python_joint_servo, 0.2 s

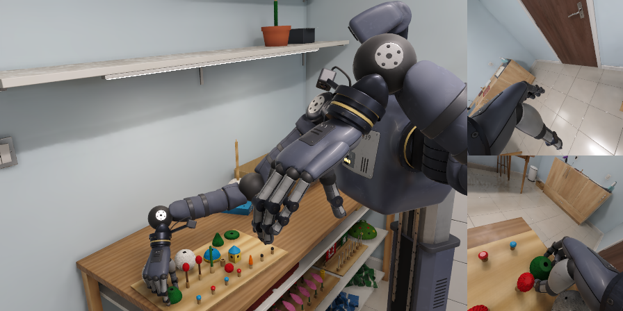R joints 39 17 -21 51 64 -75 -58, 597 -183 783, -18 10 -98, 50 87 0, 34, tips 15 13 124, 16 79 125, 6 44 74, -10 40 66, -21 39 59. L joints 89 72 -49 114 82 -98 37, 470 351 1249, 0 0 -100, -100 0 0, 96, tips 15 12 123, 21 -106 124, 4 -106 125, -13 -107 122, -28 -104 102. Torso joints 744. Camera 694 764 1489, -29 -91 -30, -95 32 -5
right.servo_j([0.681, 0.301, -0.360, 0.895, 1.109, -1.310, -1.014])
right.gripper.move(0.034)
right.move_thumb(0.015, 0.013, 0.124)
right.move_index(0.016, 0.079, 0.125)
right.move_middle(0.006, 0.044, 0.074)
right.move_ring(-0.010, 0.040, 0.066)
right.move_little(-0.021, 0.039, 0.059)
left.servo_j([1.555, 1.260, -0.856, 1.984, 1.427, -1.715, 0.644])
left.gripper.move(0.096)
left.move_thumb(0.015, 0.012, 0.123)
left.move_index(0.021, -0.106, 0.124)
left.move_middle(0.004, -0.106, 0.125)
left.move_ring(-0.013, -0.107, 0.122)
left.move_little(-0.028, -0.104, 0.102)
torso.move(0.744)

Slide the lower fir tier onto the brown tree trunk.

right.servo_j([0.680, 0.300, -0.360, 0.892, 1.109, -1.308, -1.016])
right.gripper.move(0.029)
right.move_thumb(0.015, 0.016, 0.124)
right.move_index(0.015, 0.076, 0.125)
right.move_ring(-0.011, 0.040, 0.066)
left.servo_j([1.555, 1.258, -0.857, 1.982, 1.426, -1.716, 0.644])
